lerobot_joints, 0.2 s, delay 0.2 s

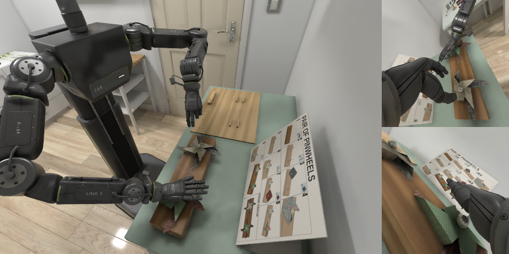R joints 47 47 -82 86 21 -2 45, 564 -135 810, 30 33 -89, 71 55 45, 24, tips 46 87 62, 22 120 82, 3 129 86, -15 121 82, -34 103 72. L joints 77 50 -86 120 69 -53 17, 458 77 973, 0 0 -100, -55 83 0, 50, tips 13 -8 104, 20 -70 105, 5 -71 105, -8 -34 56, -18 -32 50. Torso joints 751. Base. Camera 781 -376 1438, -43 60 -67, 84 54 -6
{"right_j1.pos": 47.3, "right_j2.pos": 47.2, "right_j3.pos": -81.7, "right_j4.pos": 86.5, "right_j5.pos": 21.4, "right_j6.pos": -2.3, "right_j7.pos": 44.9, "right_grip.pos": 30, "right_thumb_x.pos": 46.3, "right_thumb_y.pos": 87.3, "right_thumb_z.pos": 62.4, "right_index_x.pos": 22.3, "right_index_y.pos": 120.0, "right_index_z.pos": 81.8, "right_middle_x.pos": 3.5, "right_middle_y.pos": 128.5, "right_middle_z.pos": 85.6, "right_ring_x.pos": -15.2, "right_ring_y.pos": 121.3, "right_ring_z.pos": 82.0, "right_little_x.pos": -33.8, "right_little_y.pos": 103.2, "right_little_z.pos": 71.7, "left_j1.pos": 77.1, "left_j2.pos": 50.2, "left_j3.pos": -86.5, "left_j4.pos": 120.0, "left_j5.pos": 69.5, "left_j6.pos": -52.6, "left_j7.pos": 16.6, "left_grip.pos": 62, "left_thumb_x.pos": 12.5, "left_thumb_y.pos": -8.3, "left_thumb_z.pos": 104.1, "left_index_x.pos": 19.8, "left_index_y.pos": -70.4, "left_index_z.pos": 105.5, "left_middle_x.pos": 4.9, "left_middle_y.pos": -70.7, "left_middle_z.pos": 105.4, "left_ring_x.pos": -8.2, "left_ring_y.pos": -33.6, "left_ring_z.pos": 55.6, "left_little_x.pos": -18.0, "left_little_y.pos": -32.3, "left_little_z.pos": 49.8, "t1.pos": 750.6, "forward.pos": 0.0, "left.pos": 0.0, "turn_left.pos": 0.0}

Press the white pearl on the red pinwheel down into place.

{"right_j1.pos": 88.7, "right_j2.pos": 54.3, "right_j3.pos": -119.9, "right_j4.pos": 103.4, "right_j5.pos": 47.5, "right_j6.pos": -14.3, "right_j7.pos": 42.1, "right_grip.pos": 30, "right_thumb_x.pos": 46.4, "right_thumb_y.pos": 87.2, "right_thumb_z.pos": 62.4, "right_index_x.pos": 22.4, "right_index_y.pos": 120.1, "right_index_z.pos": 81.6, "right_middle_x.pos": 3.6, "right_middle_y.pos": 128.3, "right_middle_z.pos": 85.7, "right_ring_x.pos": -15.2, "right_ring_y.pos": 121.4, "right_ring_z.pos": 81.9, "right_little_x.pos": -33.8, "right_little_y.pos": 103.2, "right_little_z.pos": 71.8, "left_j1.pos": 77.0, "left_j2.pos": 50.2, "left_j3.pos": -86.5, "left_j4.pos": 120.0, "left_j5.pos": 69.4, "left_j6.pos": -52.6, "left_j7.pos": 16.6, "left_grip.pos": 62, "left_thumb_x.pos": 12.5, "left_thumb_y.pos": -8.2, "left_thumb_z.pos": 104.1, "left_index_x.pos": 19.8, "left_index_y.pos": -70.6, "left_index_z.pos": 105.5, "left_middle_x.pos": 4.8, "left_middle_y.pos": -70.8, "left_middle_z.pos": 105.4, "left_ring_x.pos": -8.3, "left_ring_y.pos": -33.5, "left_ring_z.pos": 55.6, "left_little_x.pos": -17.8, "left_little_y.pos": -32.3, "left_little_z.pos": 49.8, "t1.pos": 750.6, "forward.pos": 0.0, "left.pos": 0.3, "turn_left.pos": 0.0}
